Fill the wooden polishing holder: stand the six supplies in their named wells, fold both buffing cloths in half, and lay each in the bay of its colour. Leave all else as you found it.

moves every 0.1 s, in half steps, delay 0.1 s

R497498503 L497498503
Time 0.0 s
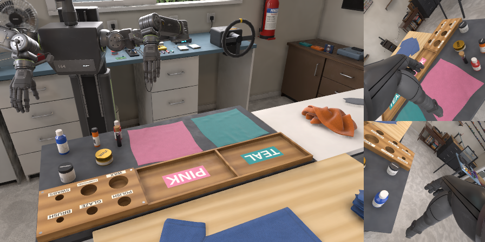C529 R366602470500600500505500400081t513490603i518589604m503590605r489590602l476588586e296545525 L466591506500600500495500600081t513510603i518411604m503410605r489410602l476412586e495568595

B503503503
B509510510
L501500502 B518520519
B526530529
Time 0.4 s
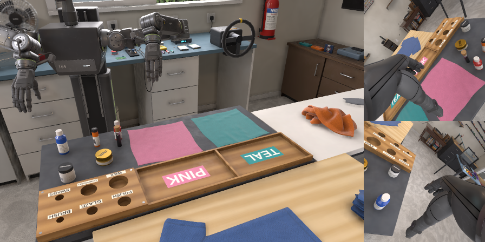C529 R373602467501600500508500400081t513490603i518589604m503590605r489590602l476588586e303545520 L472591506500600500492500600081t513510603i518411604m503410605r489410602l476412586e500567596

B533538537
B538544543
B541548546
B542549548
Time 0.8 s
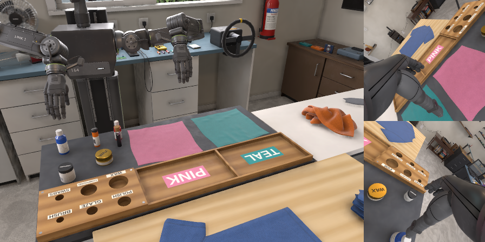C529 R411602454500600500520500402081t513490603i518589604m503590605r489590602l476588586e333545499 L505592504500600500480500598081t513510603i518411604m503410605r489410602l476412586e520567598

B541548547
R498498504 B538544543
B533539537
B527531531
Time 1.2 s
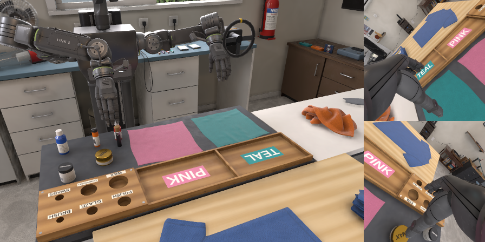C529 R451602447500600500532500405081t513490603i518589604m503590605r489590602l476588586e368545481 L538592508499600500468500595081t513510603i518411604m503410605r489410602l476412586e541568603

B519522522
B510512512
hold
hold
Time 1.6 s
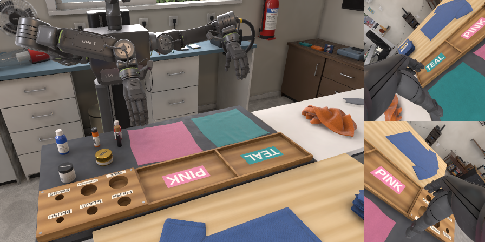C529 R465602446500600500536500407081t513490603i518589604m503590605r489590602l476588586e380545476 L548592511499600500464500593081t513510603i518411604m503410605r489410602l476412586e547568605

hold
hold
hold
hold
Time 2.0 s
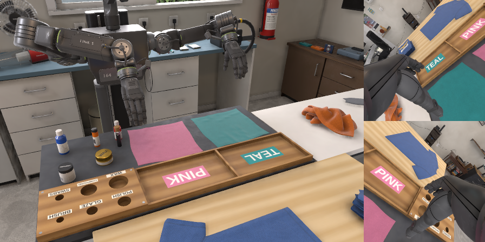C529 R464602446500600500536500407081t513490603i518589604m503590605r489590602l476588586e380545476 L548592511499600500464500593081t513510603i518411604m503410605r489410602l476412586e547568605

hold
hold
hold
hold
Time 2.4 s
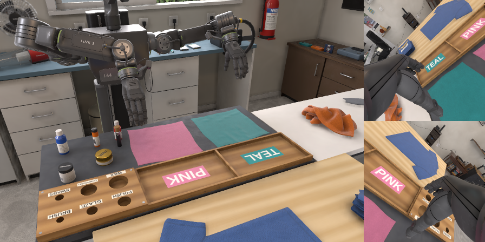C529 R464602446500600500536500407081t513490603i518589604m503590605r489590602l476588586e380545476 L548591511500600500464500593081t513510603i518411604m503410605r489410602l476412586e547568605

hold
hold
Ri501500500r500493501l500499501
Rm501500500r500468497l501483506
Ri502500500m502500500r501447476l505456499
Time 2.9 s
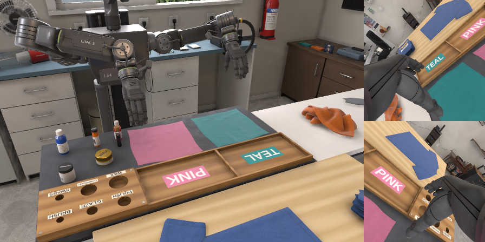C529 R464602446500600500536500407081t513490603i518589604m503590605r489586603l476587586e380545476 L548591511499600500464500593081t513510603i518411604m503410605r489410602l476412586e547568605

Rr502454458l506447476
Rr501476461l504464460
Rr500496477
Rr500499494l500501485
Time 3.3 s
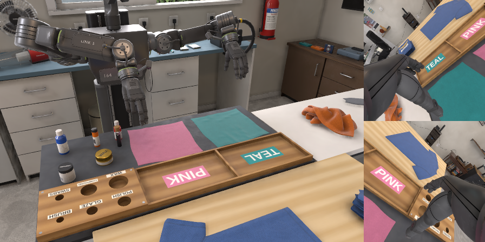C529 R464602446500600500536500407081t513490603i520589604m505590605r491534562l482532560e380545476 L548591511499600500464500593081t513510603i518411604m503410605r489410602l476412586e547568605

Rr501500498l500500496
R490500503500498500500t500505501i500492501m500494500r501500496l501500497
R478504505500494500500t500511501i500486501m500489500
R455510512500486500500t500511501i500486501m500488500
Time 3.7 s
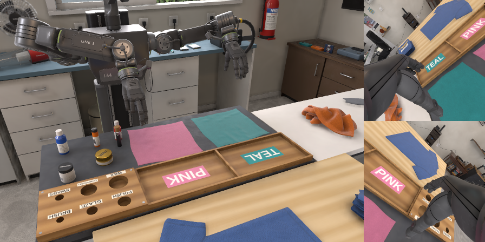C529 R463602446500600500536500407081t513492604i520584605m505587605r492534557l482533551e379545476 L548591511499600500464500593081t513510603i518411604m503410605r489410602l476412586e547568605

R425518519500476500500t500513500i500489500m500488500
R397524527500470500500t500511500i500496500m500489500
R380528531500464500500t500505500i500496500m500495500e364524513
R372530535500460500500i500500499m500499500e355532524
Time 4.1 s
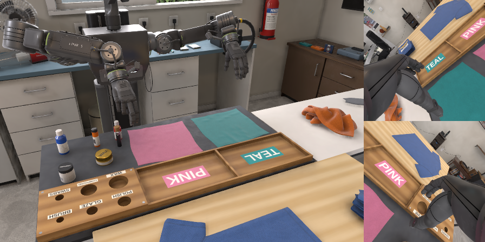C529 R451606449500600500548500413052t513507604i520572606m505572605r492534555l483533550e362548476 L548591511499600500464500593081t513510603i518411604m503410605r489410602l476412586e547568605

R371532536502458499500t500506500i500497500m500498500e352540536
R371532536503458500500t500502500i500499500
R371534536503458500500t500505500i500497500m500497500
R369534535501458502500t500499500i500499500m500499500
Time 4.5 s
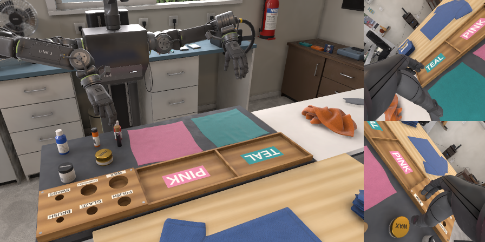C529 R430611454500600500568500426047t513510605i520569605m505570605r492534555l483533550e337556483 L548591511499600500464500593081t513510603i518411604m503410605r489410602l476412586e547568605

R369534535500458500500
R369532535500458500500i500501500
R371532536501460502500
R372532535501460502500
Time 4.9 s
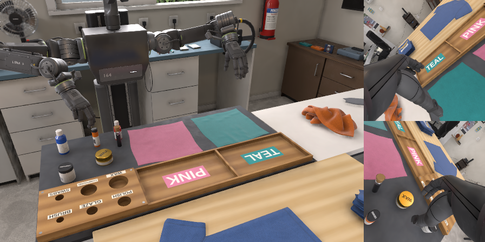C529 R409616460500600500583499444047t513510605i520569605m505569605r492534555l483533550e316569498 L548591511499600500464500593081t513510603i518411604m503410605r489410602l476412586e547568605

R378530533501460502500
R396526528500466500500
R422520522500474500500
R449514514501484502500
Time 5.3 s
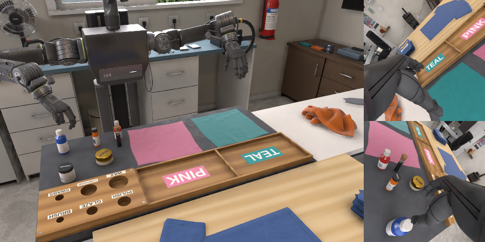C529 R390621465501600499593499463047t513510605i520569605m505569605r492534555l483533550e305581515 L548591511499600500464500593081t513510603i518411604m503410605r489410602l476412586e547567605

R472506508
R490502503501496502500
hold
hold
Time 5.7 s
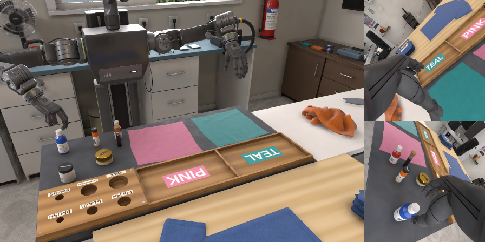C529 R385623466500600500595500468047t513510605i520569605m505569605r492534555l483533550e304582517 L548591511500600500464500593081t513510603i518411604m503410605r489410602l476412586e547567605

hold
hold
R498498501
R497498503
R497496503
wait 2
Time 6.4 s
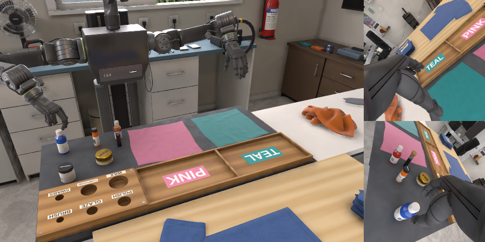C529 R385622466500600500595500468047t513510605i520569605m505569605r492534555l483533550e304582518 L548591511500600500464500593081t513510603i518411604m503410605r489410602l476412586e547567605

hold
R498514501
R498530501
R500554503
R500568503t500503500i500497500m500497500
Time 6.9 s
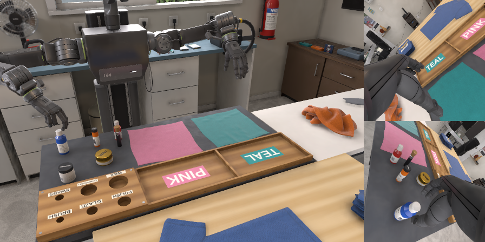C529 R385625466500600500595500468047t513510605i520569605m505569605r492534555l483533550e304582518 L548591511500600500464500593081t513510603i518411604m503410605r489410602l476412586e547567605

R500568503t500505500i500495500m500495500
R500556503i500495500m500495500
R500534503t500505500i500495500m500495500
Rt500504500i500495500m500495500
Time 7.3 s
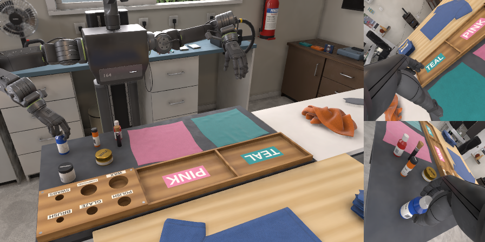C529 R385636466500600500595500468038t513514605i520565605m505564605r492534555l483533550e304582517 L548591511500600500464500593081t513510603i518411604m503410605r489410602l476412586e547567605

Rt500504500i500495500m500495500
Rt500504500i500495500m500495500
Rt500501500i500499500m500499500
Rt500508498i500497499m500497498r500500499
Rt501516496i499495498m500494497r500500497l500500498
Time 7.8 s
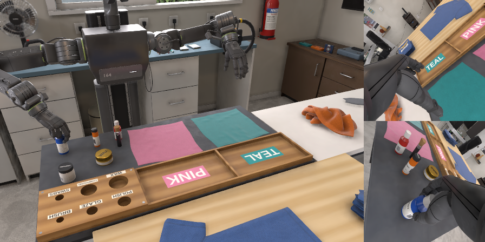C529 R385637467500600500595500468032t513515605i520560605m505560606r492534555l483533550e304582517 L548591511500600500464500593081t513510603i518411604m503410605r489410602l476412586e547567605

Rt501519495i499492498m500492497
R500490500
R500478500i499491498m500491497r500500498l501500498
R511462491500504500500r500500498
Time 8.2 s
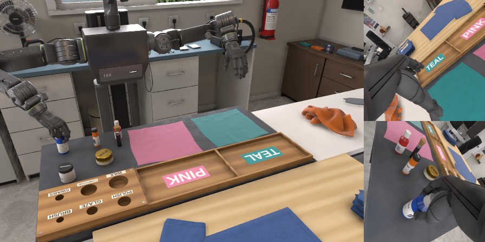C529 R385637466500600500595500468029t513518604i520560605m505560605r492534553l482533548e304582517 L548591511500600500464500593081t513510603i518411604m503410605r489410602l476412586e547567605

R528448474500510500500r500500498l500500498
R551450449500518500500
R573464425500526500500r500500498l500500498
R588480412500532500500
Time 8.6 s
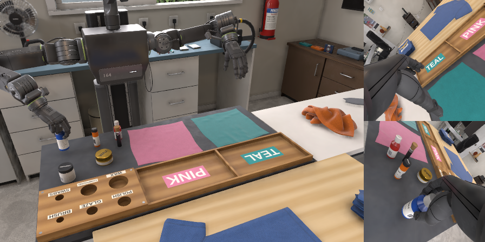C529 R390629461500600500593501462029t513518604i520560605m505560605r492534550l482533546e309577508 L548591511500600500464500593081t513510603i518411604m503410605r489410602l476412586e547567605

R596490406499534498500
R597492404499536498500t502517496r500501498l500501499e592450396
R597492404499536498500e603454402
R596492403497536500500e608462411
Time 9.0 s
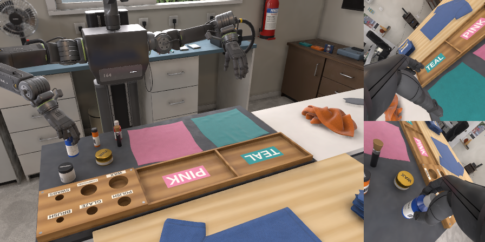C529 R406627445500600501584501445029t513518604i520560605m505560605r492534548l482533544e323569490 L548591511500600500464500593081t513510603i518411604m503410605r489410602l476412586e547567605

R596492403497536500500e617466419
R596492403497536500500r499501499l500501499
R596492403497536500500
R596494403497536500500
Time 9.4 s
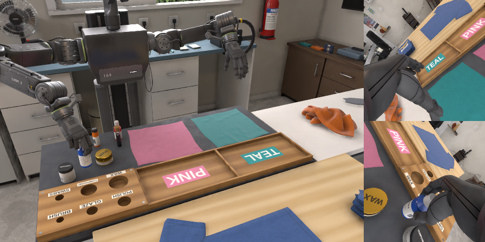C529 R422626429499600501571501429029t513518604i520560605m505560605r492535547l482534543e343564477 L548591511500600500464500593081t513510603i518411604m503410605r489410602l476412586e547568605

R597492402496534498500
R596494403496536498500e641506462
R595494401497536500500e651512471
R592494404497536500500e658522482
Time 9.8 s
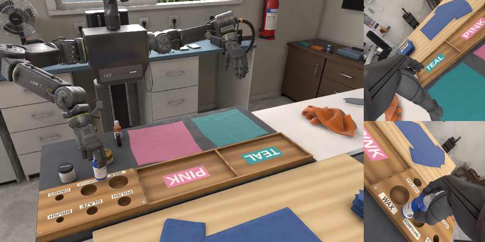C529 R438625412500600501555501417029t513518604i520560605m505560605r491535547l482535543e366565470 L548591511500600500464500593081t513510603i518411604m503410605r489410602l476412586e547568605

R587498411497536500500e661534495
R571504429497530500500
R550510450
R527510470
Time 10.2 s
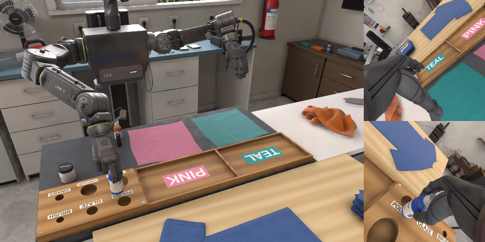C529 R452626398500600501539501408029t513518604i520560605m505560605r491535547l482535543e389571470 L548592511500600500464500593081t513510603i518411604m503410605r489410602l476412586e547568605

R510508484
R500504494499502498500
hold
hold
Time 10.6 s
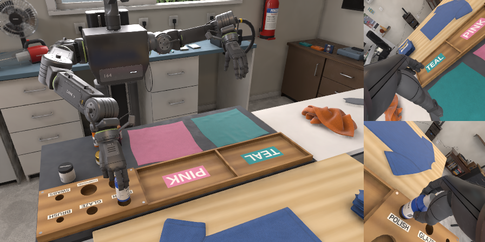C529 R455627395500600501537501407029t513518604i520560605m505560605r491535547l482535543e394573471 L548591511500600500464500593081t513510603i518411604m503410605r489410602l476412586e547568605

R497498503497500500500
hold
hold
hold
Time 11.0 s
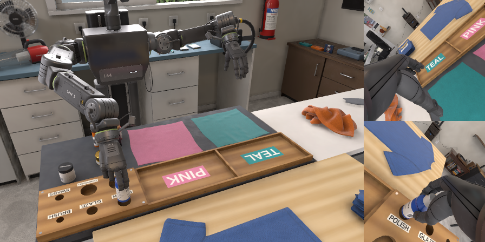C529 R455627395500600500537500407029t513518604i520560605m505560605r491535547l482535543e393573470 L548591511499600500464500593081t513510603i518411604m503410605r489410602l476412586e547568605

R496506501
R496516501
R497526503
R497532503
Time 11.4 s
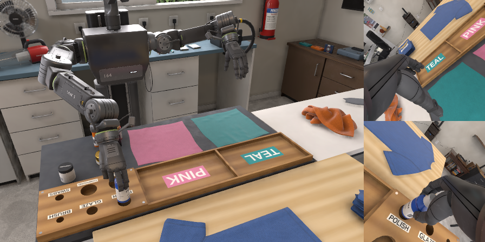C529 R455629395500600500537500407029t513518604i520560605m505560605r491535547l482535543e393574470 L548591511499600500464500593081t513510603i518411604m503410605r489410602l476412586e547568605

R497532503
R497528503
R497518503
hold
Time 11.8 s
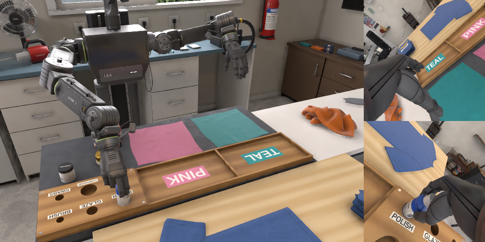C529 R455634395500600500537500407029t513518604i520560605m505560605r491535547l482535543e394577470 L548591511499600500464500593081t513510603i518411604m503410605r489410602l476412586e547568605

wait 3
R497498503
hold
R495500504
hold
hold
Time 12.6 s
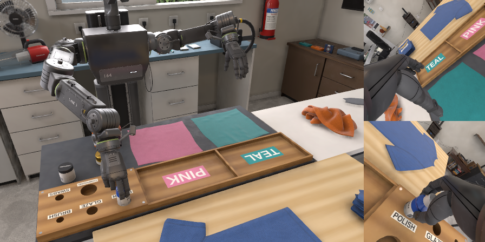C529 R455635395500600500537500407029t513518604i520560605m505560605r491535547l482535543e394577470 L548591511499600500464500593081t513510603i518411604m503410605r489410602l476412586e547568605

R497496503
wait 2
R497498503t500509498i500495499m500496499
Rt501500500i500499500m500499500
R497498503t500499500i500501500m500501500
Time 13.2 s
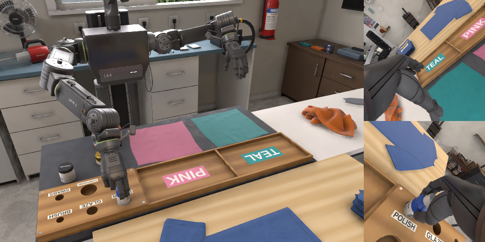C529 R455635395500600500537500407030t513518604i520560605m505560605r491535547l482535543e394577470 L548591511499600500464500593081t513510603i518411604m503410605r489410602l476412586e547568605

Rt500499500i500502500m500502500
Rt500499500i500503500m500503500
Rt500498500i500503500m500503500
Rt500495500i500505500m500505500r500500502l500500502
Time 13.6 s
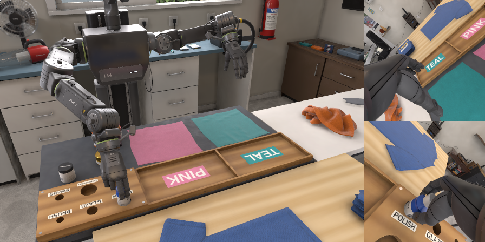C529 R455635395500600500537500407035t513515604i520563605m505563605r491535547l482535543e393577470 L548591511499600500464500593081t513510603i518411604m503410605r489410602l476412586e547568605

Rr500499503l500499503
Rt499497500m500503500r500499506l500498505
hold
Rl500500503
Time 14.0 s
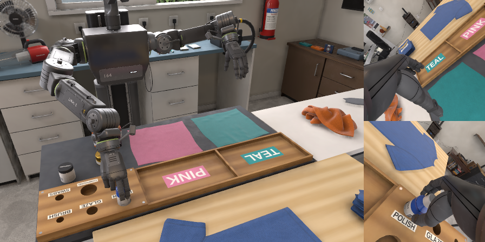C529 R455635395500600500537500407043t513511604i520567605m505567605r491534551l482533547e394577470 L548591511499600500464500593081t513510603i518411604m503410605r489410602l476412586e547568605

Rr500500502l501500501
R497490503r500500502l501500501
R497476503l501500501
R495452507t500505500i500495500m500495500r500500502l500500502
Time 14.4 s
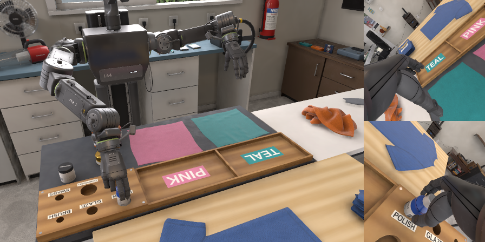C529 R455634395500600500537500407044t512511604i520567605m505567605r491534555l482533549e393576470 L548591511499600500464500593081t513510603i518411604m503410605r489410602l476412586e547568605

R494426515l500500501
R488420539500492500500t500502500i500499500m500498500e451438497
R481436571500478500500t500505500i499498500m500498500r500500499e421432496
R472464603502466499500t500501500i500499500m500499500r500499500
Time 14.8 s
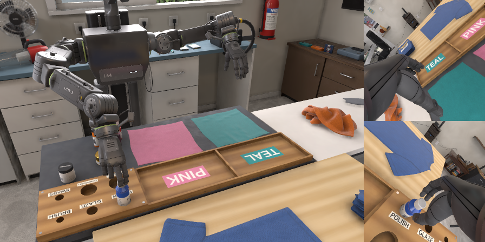C529 R454622400500600499540499408036t513515604i520564605m505563605r491534556l482533550e386567470 L548591511499600500464500593081t513510603i518411604m503410605r489410602l476412586e547568605

R467488622503460500500t500504500i500497500m500497500r500500499
R465500632503458500500t501511498i500494500m500494499r500500498l500500498
R466506636503458500500t500499500i500500501m500501500r500501500l501500500e401480513
R467508638503458500500t500497500i500502500m500502500r500500501e409484517
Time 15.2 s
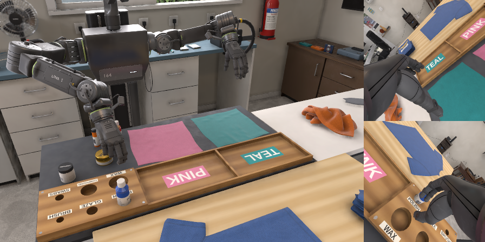C529 R449621420500600499560499420024t513522604i520559605m505559605r492534554l482533549e367561471 L548591511499600500464500593081t513510603i518411604m503410605r489410602l476412586e547568605

R466508639503458500500i500503500l500500501e419486519
R466508639503456500500
R466508636503456500500
R466510636503458500500
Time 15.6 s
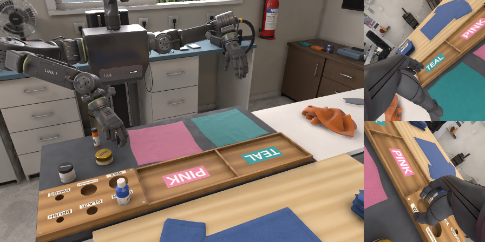C529 R443622443500600499577499437033t513517604i520562605m505562605r492534556l482533550e354559474 L548591511499600500464500593081t513510603i518411604m503410605r489410602l476412586e547568605

R466508636503458500500e442504521
R466508633503458500500e447500521
R468508629503460500500
R473508610503466500500
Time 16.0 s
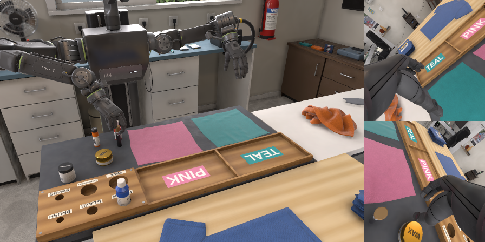C529 R438624465500600499590499456033t513516604i520562605m505562605r492534556l482533550e344560478 L548591511499600500464500593081t513510603i518411604m503410605r489410602l476412586e547568605

R479506583503474500500
R487504553503482500500
R493502529
hold
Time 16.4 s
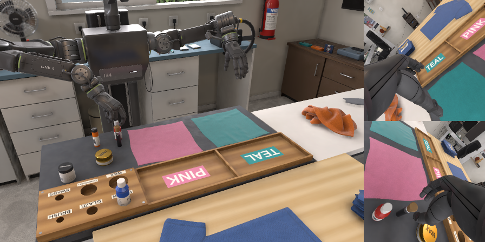C529 R436624475500600500595500468033t513516604i520562605m505562605r492534556l482533550e341561479 L548591511499600500464500593081t513510603i518411604m503410605r489410602l476412586e547567605

hold
R497500503500500500500
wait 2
R498514501
R500530500
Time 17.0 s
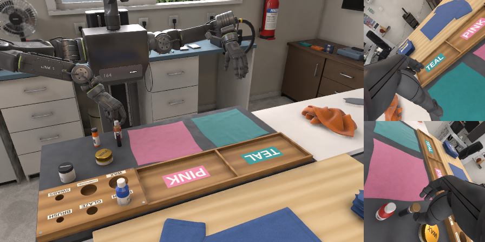C529 R436625476500600500595500468033t513516604i520562605m505562605r492534556l482533550e341561479 L548591511499600500464500593081t513510603i518411604m503410605r489410602l476412586e547567605

R500552500
R499568498t500503500i500497500m500498500
R499566498t500505500i500495500m500496500e515534487
R497556500i500495500m500496500
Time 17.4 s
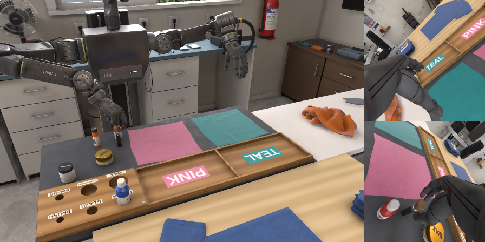C529 R436633476500600500595500468031t513518604i520561605m505561605r492534556l482533550e343567477 L548591511499600500464500593081t513510603i518411604m503410605r489410602l476412586e547567605

R498534501t500504500i500495500m500496500
Rt500503500i500495500m500496500
Rt500503500i500495500m500496500
Rt500503500i500495500m500496500
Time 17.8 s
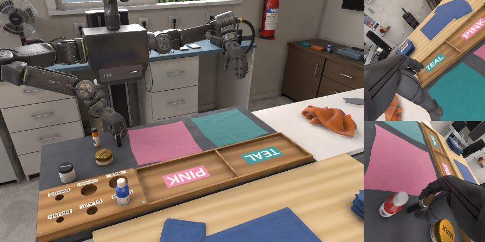C529 R436639476500600500595500468020t513522604i520554605m505556605r492534556l482533550e343569476 L548591511500600500464500593081t513510603i518411604m503410605r489410602l476412586e547568605

Rt500503500i500495500m500495500
Rt500504500i500495500m500495500
Rt500504500i500494500m500495500
Rt500499500i500499500m500495500
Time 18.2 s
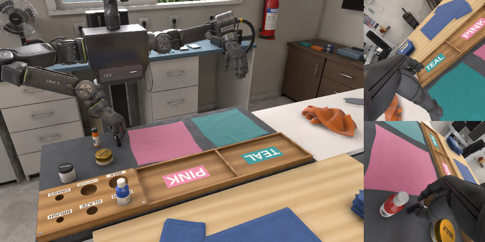C529 R436639476500600500595500468013t513525605i520549606m505551605r492534556l482533550e343569476 L548591511499600500464500593081t513510603i518411604m503410605r489410602l476412586e547567605

Rt500504499i499497499m500499499
Rt501511497i498495498m500497498r500500498l501500499
R500500500t502518494i498492497m499495497l501500498
Rt501514496i499493498m499495498r500500497
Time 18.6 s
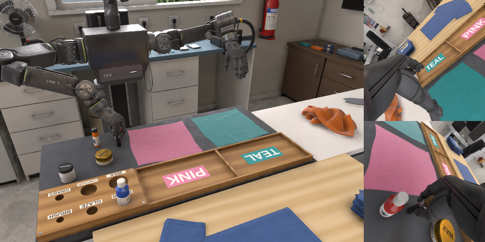C529 R436639476500600500595500468011t513526604i520548606m505550605r492534555l482533550e343569476 L548591511499600500464500593081t513510603i518411604m503410605r489410602l476412586e547567605

Ri499492497m500494498l501500498
Rt501513496r500500498l500500498
Rr500500498
Rt502514496m499493497r500500498l500500498
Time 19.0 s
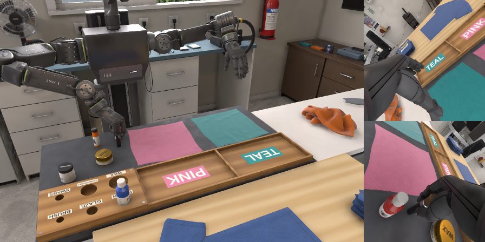C529 R436639475500600500595500468010t512527604i520548606m506550605r492534552l482533547e344569476 L548591511499600500464500593081t513510603i518411604m503410605r489410602l476412586e547567605

Rr500500498
R497490503i498492497r500500498l500501498
R498476501t502515495r500500498
R495452494m500493496r500501498l500501498
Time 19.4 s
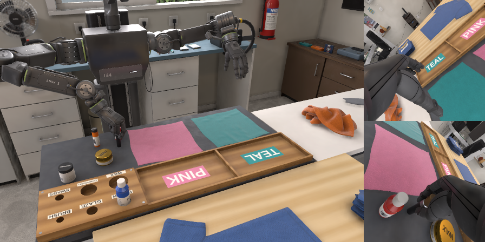C529 R436639475500600500595500468009t512527604i520547606m504550605r492534550l482534545e343568476 L548591511499600500464500593081t513510603i518411604m503410605r489410602l476412586e547567605

R493424482500504500500
R488420455500512500500t502516495i498491497r500501499
R481438419500526500500e485468516
R474468389500536500500e488482510
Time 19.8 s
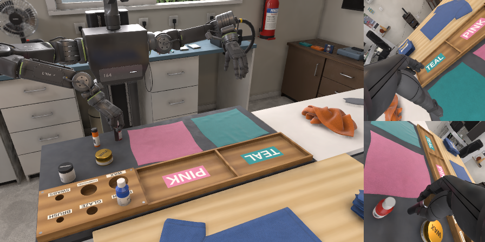C529 R435628471500600500593500464009t513527604i521547606m504549605r492535548l482534543e340562479 L548591511499600500464500593081t513510603i518411604m503410605r489410602l476412586e547568605

R468488370500544500500
R467498363500544500500t502517494i497491496m500492496r500501499l500501499
R466502361498546501500
R465502359497546500500
